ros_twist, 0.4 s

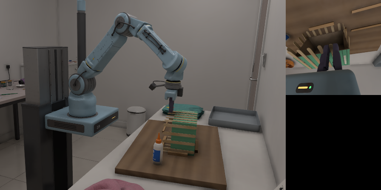R 589 -148 161, -1 0 -100, -11 99 0, 10. Base. Camera 823 -1197 451, -32 92 -22, 94 34 4

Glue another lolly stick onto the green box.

twist: {linear: {x: 0.000, y: 0.000, z: -0.004}, angular: {x: 0.00, y: 0.00, z: 0.00}}
gripper: {position: 0.025}
cmd_vel: {linear: {x: 0.000, y: 0.000}, angular: {z: 0.000}}
